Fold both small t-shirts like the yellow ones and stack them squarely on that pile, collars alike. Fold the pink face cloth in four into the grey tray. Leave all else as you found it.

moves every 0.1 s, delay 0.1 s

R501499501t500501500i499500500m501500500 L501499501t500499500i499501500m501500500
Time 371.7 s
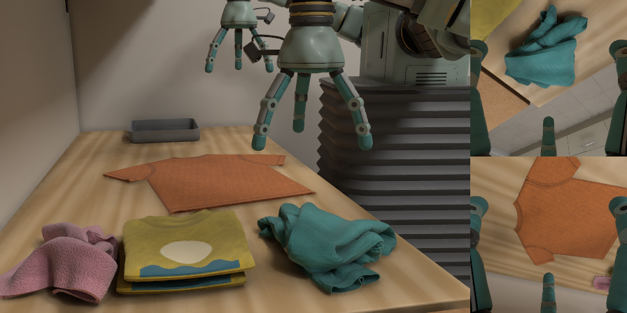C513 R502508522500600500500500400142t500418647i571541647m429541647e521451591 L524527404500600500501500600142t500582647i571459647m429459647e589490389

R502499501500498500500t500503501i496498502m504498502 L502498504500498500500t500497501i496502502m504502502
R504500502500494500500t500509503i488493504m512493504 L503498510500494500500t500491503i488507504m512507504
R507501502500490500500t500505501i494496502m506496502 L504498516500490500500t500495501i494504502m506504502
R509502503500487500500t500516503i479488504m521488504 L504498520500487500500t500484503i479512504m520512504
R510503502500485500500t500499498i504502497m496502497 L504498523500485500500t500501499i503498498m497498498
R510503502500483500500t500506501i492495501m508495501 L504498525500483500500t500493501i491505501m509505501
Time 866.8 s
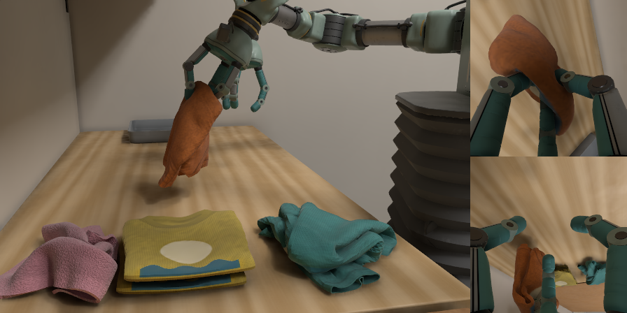C513 R502529506489597480571493430058t500463646i532518646m468518646e567487554 L481520458446582482422443473006t500515646i509496644m494494644e535443407

R508498485t500501501i500500501m500500501 L497494485501481498500
R508498485t500504499i495497499m505497499 L497494485502482498500
R508499485t500499500i501500500m500500501 L497495485501482498500
R507499485t500501500i500500501 L497495485501482498500
R507499485t500503500i497498500m503498500 L497496485501482497500
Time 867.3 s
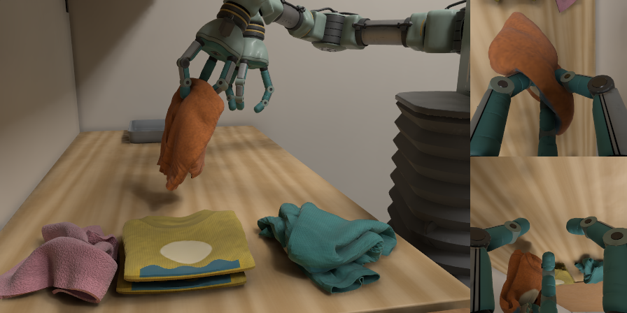C513 R505529500489597480571494430051t500466646i529516646m471517646e566487553 L479518452455584470431446452006t500515646i509496644m494494644e535444409

R507498485t500502500i499500500m501500500 L497496486501482498500e494513504
R507498485t500504499i494497498m506496498 L497497486501483498500
R507498485t500499500i499500500m501500500 L498498487501483498500
R507499486t500500501i501501501m500500501 L498498487502484499500
R507499486t500499501i501501501m499501501 L498498488502485499500
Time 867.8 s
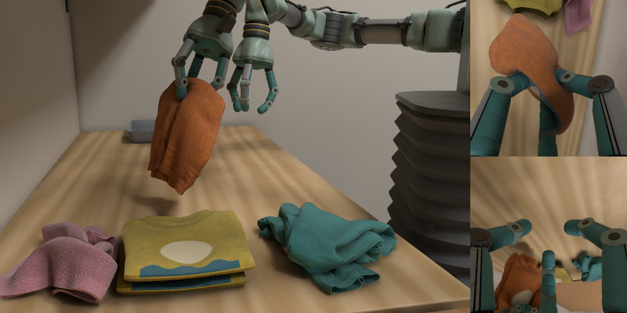C513 R507529494489597480571494430045t500468646i526515646m474515646e565486552 L478518446467586462444449435006t500514646i509496644m494494644e534447410

R506499486501499500500t500504499i496498499m504497499 L499499488502486500500
R506499485t500501500i499500500m501499500 L499499488501486500500
R505499485501498501500t500501500m499500500 L499499488501487500500e495512501
R505499485i501500500m500501500 L498498488502487500500e493513500
R505499486i501500500m499501500 L499498489502487500500e494513499
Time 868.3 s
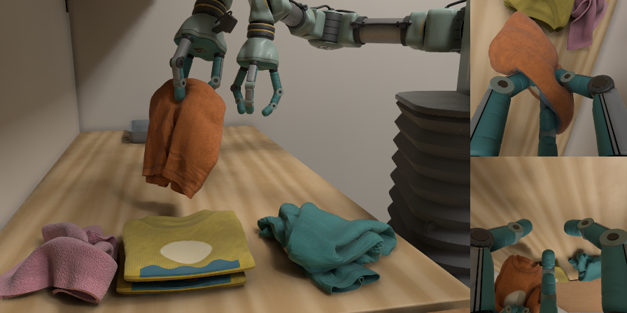C513 R509529488489598481572495431044t500469646i525515646m474515646e563486550 L477518441476587458458451423006t500514646i509496644m494494644e533450411

R505499486501499500500m501500500 L499498489502487500500
R505499486501499500500t500504499i495497499m505497499 L499499489501488500500
R505499486501498500500t500502500i499500500m501500500 L499499489501488500500
R505500486t500504499i495497499m505497499 L499499489502489500500
R505500486t500500501i501501501m499501501 L500499489502489500500
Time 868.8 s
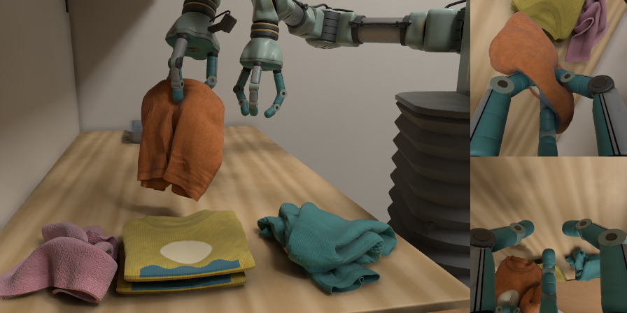C513 R511530483489598482573495432039t500472646i523514646m477514646e561485548 L476518437484588456472453416006t500514646i509496644m494494644e531453410

R505500486501499500500 L500498489502489500500
R505500486i501500501m499500501 L500499489501489499500
R505500487501499501500i501500500m499500500 L500498490501490499500e495512501
R504500487t500501500 L500499491501490499500e495514500
R504500487 L500498491501491500500
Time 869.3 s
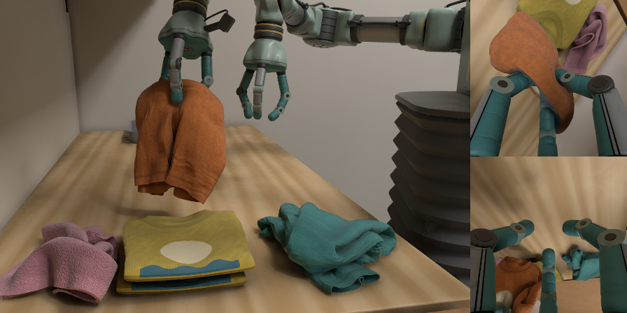C513 R512530477489598482574496433039t500472647i524514646m476514647e558484545 L476518434492589456485455412006t500514646i509496644m495494644e530455409

R504500487501499500500i499500500 L500499490501491500500
R504500487 L501499490501491500500
R504499488t500501500i499500500m501500500 L501499490501491500500
R504500488500499500500 L500499491501491500500
R503500488 L500499491501491500500
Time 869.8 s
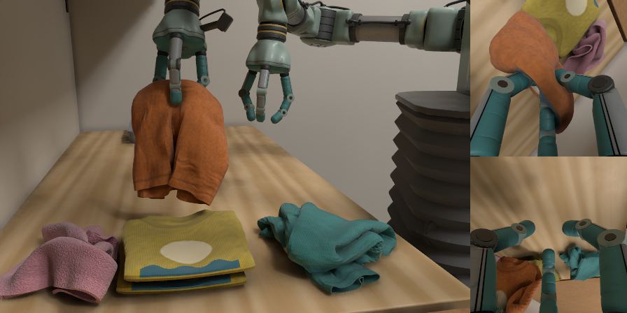C513 R513531472489598483575497433038t500473647i523514646m476514646e556484542 L475517430498590457497457410006t500514646i509496644m495494644e528457407

R503500488500499500500i499499500m501499500 L501499492501491500500
R503500488501499500500t500501500i501500500m500499500 L501499492501492500500
R504500488501499501500i499499500m501499500 L501499491501492500500
R504500489501499501500i501500500 L501498491501492500500
R503500489i499499500 L501499491501492500500
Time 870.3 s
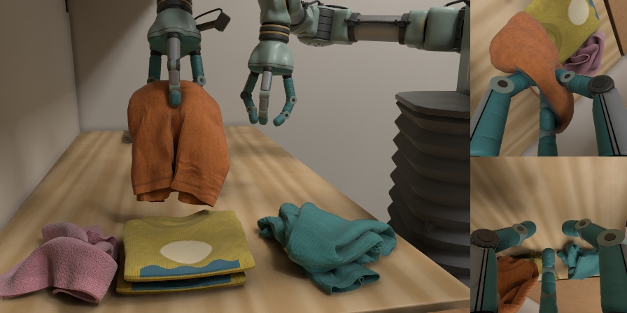C513 R514532467489598484576498435036t500474647i523513646m477513646e554484538 L475518427504591458509458410006t500514646i509496644m495494644e528459407

R503499489 L502499492501492500500
R502499492500499500500 L502499494
hold
hold
hold
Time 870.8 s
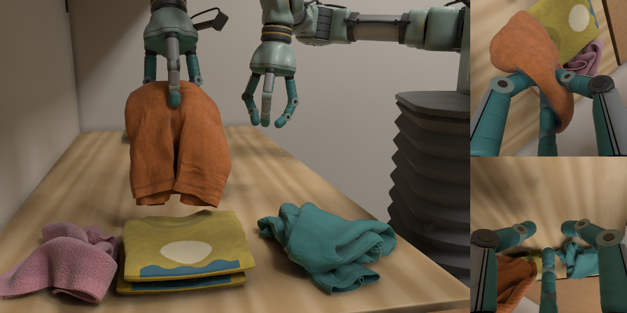C513 R515532464489598484576498435035t500474647i522513646m478513646e552483536 L474517425507591459516459410006t500514646i509496644m495494644e527460406

hold
hold
L503499498
R501499500 L504499499
hold
